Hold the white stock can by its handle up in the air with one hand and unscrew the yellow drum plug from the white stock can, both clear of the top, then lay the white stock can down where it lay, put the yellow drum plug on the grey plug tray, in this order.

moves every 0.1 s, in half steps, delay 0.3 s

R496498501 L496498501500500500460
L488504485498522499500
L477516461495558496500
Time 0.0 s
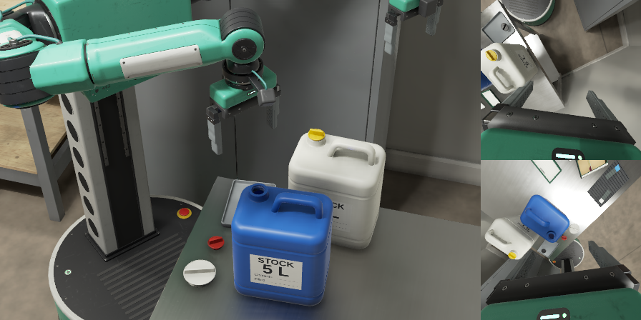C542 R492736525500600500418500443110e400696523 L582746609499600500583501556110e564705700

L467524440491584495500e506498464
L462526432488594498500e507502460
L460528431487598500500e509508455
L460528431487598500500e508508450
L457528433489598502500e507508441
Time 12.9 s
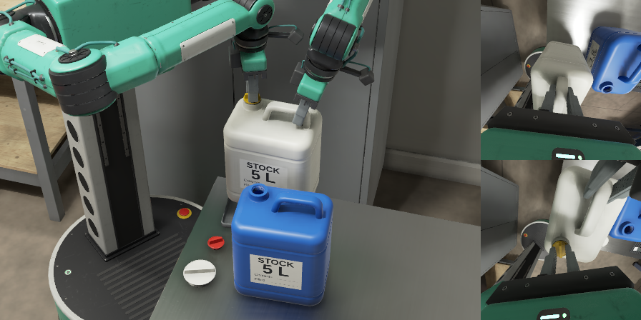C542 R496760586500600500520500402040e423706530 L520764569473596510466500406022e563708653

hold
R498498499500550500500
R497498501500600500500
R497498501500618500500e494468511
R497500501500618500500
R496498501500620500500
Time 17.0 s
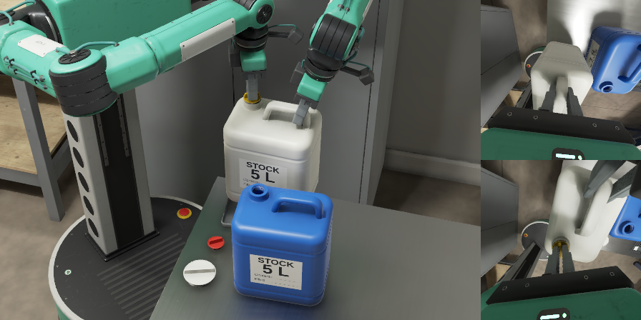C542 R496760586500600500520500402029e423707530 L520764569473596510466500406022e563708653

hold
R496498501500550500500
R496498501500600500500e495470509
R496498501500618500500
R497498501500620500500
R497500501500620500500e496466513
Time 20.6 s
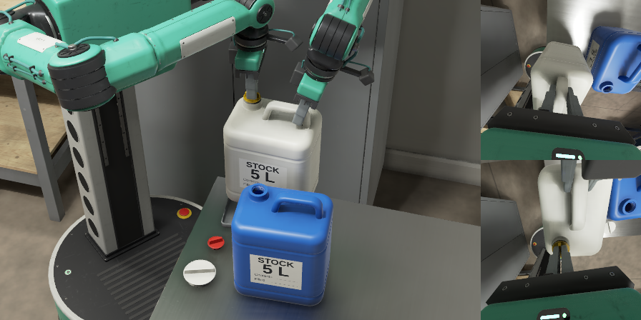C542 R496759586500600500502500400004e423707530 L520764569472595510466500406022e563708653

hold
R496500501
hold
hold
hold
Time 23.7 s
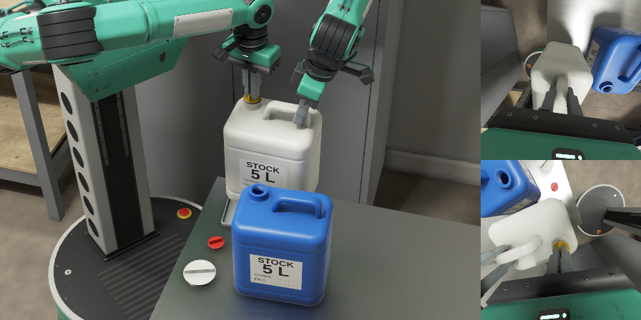C542 R496759586500600500405500532004e419688537 L520764569472596510466500406022e563708653

R496498501500380500500
R496498501500382500500
R496498501500382500500e508538488
R497496501500380500500
R497496501500380500500
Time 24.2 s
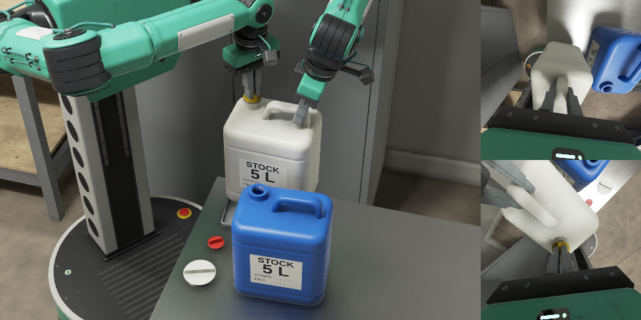C542 R496759586500600500430500428004e421700532 L519764569472596510466500406022e563708653

R497498501500388500540e507530492
R496498501500430500500
hold
R496500501500496500500
hold
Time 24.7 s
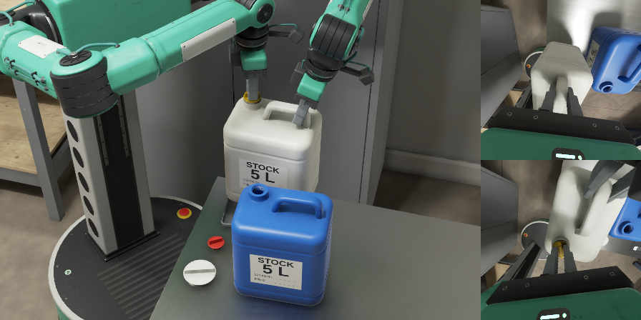C542 R496759586500600500520500402033e423707530 L520764569473596510466500406022e563708653

hold
R497498501
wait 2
R496498501500550500500
R496498501500600500500
R497498501500618500500e493468508
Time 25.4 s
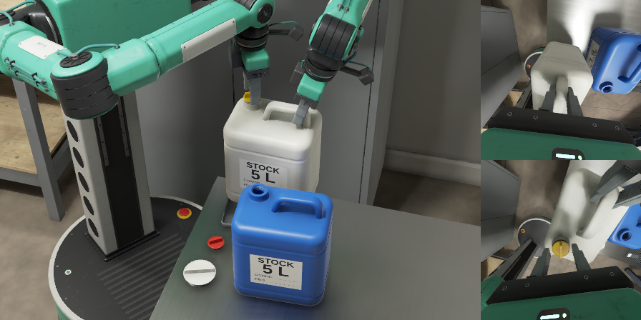C542 R496759586500600500522500402044e423707530 L520764569473596510466500406022e563708653

R497498501500620500500
R497498501498620499500
R496498501500618500500e493462515
R496498501500618500500
R498496499500620500500
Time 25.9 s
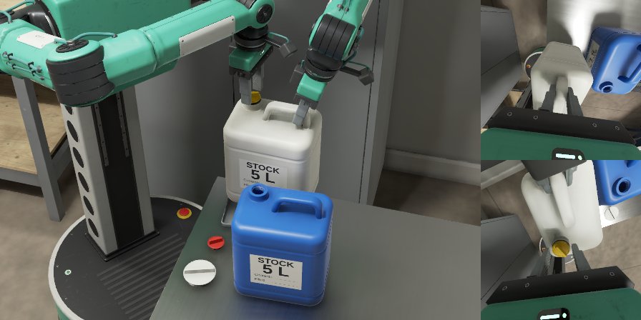C542 R496759586500600500435500424044e421699532 L520764569473596510466500406022e563708653

R497498501500620500500
R497498501500620500500e495460521
R496498501500618500500
R496498501498618499488
R496498501498620499500e495456532
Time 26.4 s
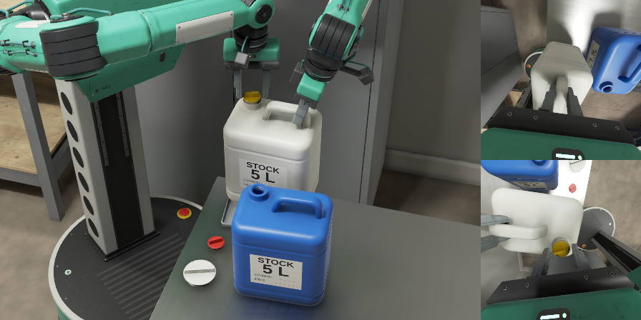C542 R496759586500600500403500526044e419688537 L520764569473596510466500406022e563708653

R498498499500612500467
R498498499500570500500
hold
hold
R496498501500492500500
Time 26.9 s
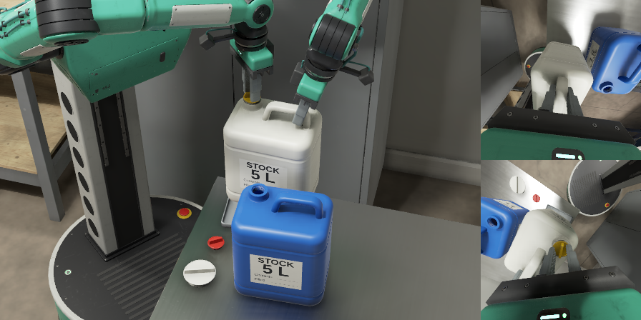C542 R496759586500600500475500597004e418678545 L520764569473596510466500406022e563708653

R497496501500450500500e503518486
R497496501501404498500
R497496501501384498500
R496496499500382500500e508548469
R496498499500382500500
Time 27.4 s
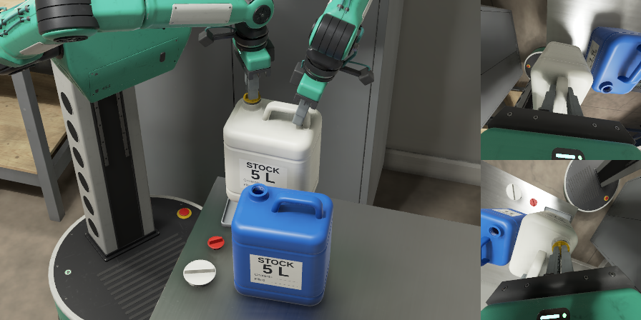C542 R496759586500600500454500589004e418681542 L520764569473596510466500406022e563708653

R497498501500380500500
R497498503500380500500e509544480
R497496501501380498500
R497496501501382498500
R496498499500382500500e509538486
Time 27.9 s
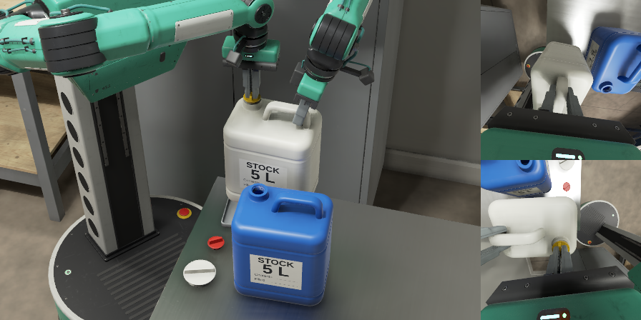C542 R496759586500600500400500498004e420693535 L520764569472596510466500406022e563708653

R496498499500380500500
R497498501500380500500
R497498501500380500500e509534492
R497496501501388498540
R497498501500430500500
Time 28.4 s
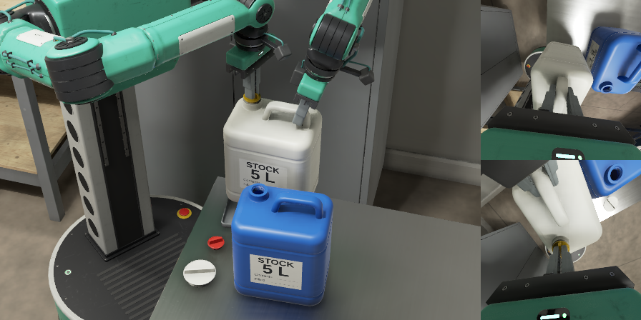C542 R496759586500600500458500409004e422704531 L520764569472596510466500406022e563708653

R497498501500476500500
hold
hold
R496498501
hold
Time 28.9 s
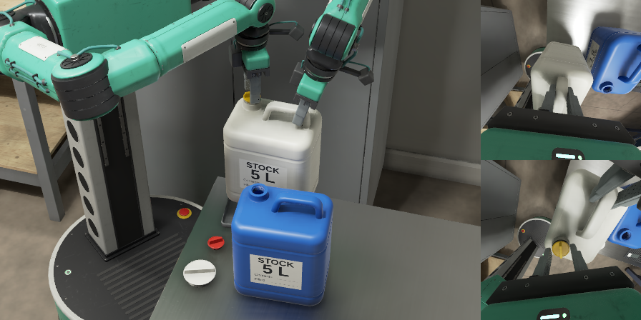C542 R497759586500600501522501402044e423708530 L519764569473596510466500406022e563708653

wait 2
R497498501498550499500
R497498501498600499500e494474506
R496498501500618500500
R496498501500618500500e491468508
R497498501500618500500
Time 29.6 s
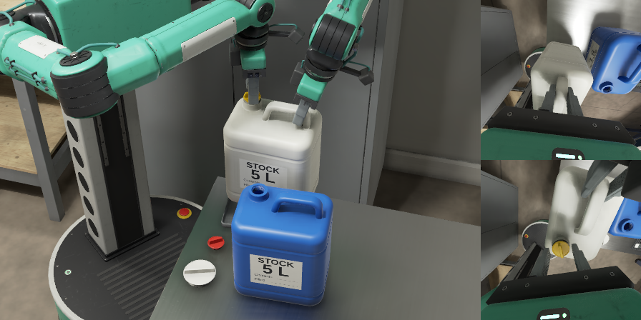C542 R497759586500600500485500401044e423705531 L520764569473596510466500406022e563708653

R497498501500620500500
R497498501500620500500e493464515
R496498501500618500500
R496498501500618500500
R496498501500620500500e495458521
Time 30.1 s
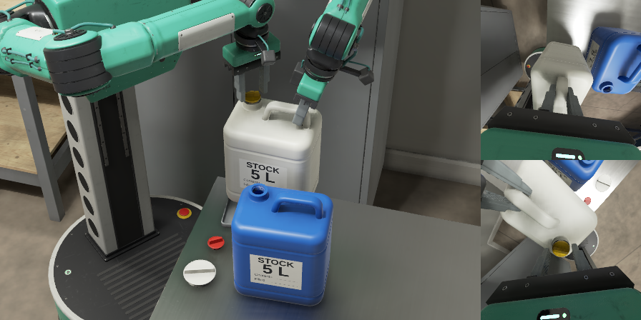C542 R497759586500600500405500470044e421695534 L520764569473596510466500406022e563708653

R498498499498620499500
R497498501498618499488
R497498501500618500500e496458530
R496498499500610500460
R496498499498570499500
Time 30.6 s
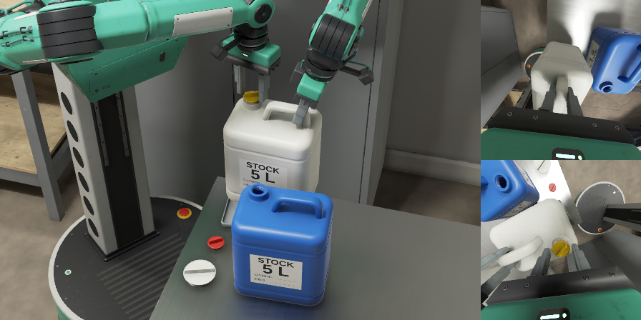C542 R496759586500600500432500573040e419684540 L519764569473596510466500406022e563708653

hold
R497498501501504498500
R498498499501492498500
R497496501500450500500
R497494501500404500500
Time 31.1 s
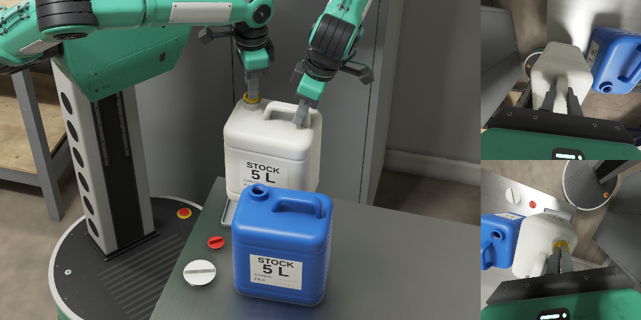C542 R496759586500600500479500598004e418677545 L520764569473596510466500406022e563708653

R498496499501384498500e506546468
R498498499501382498500
R497498501501382498500
R497498501500380500500
R496496501500380500500e509544480
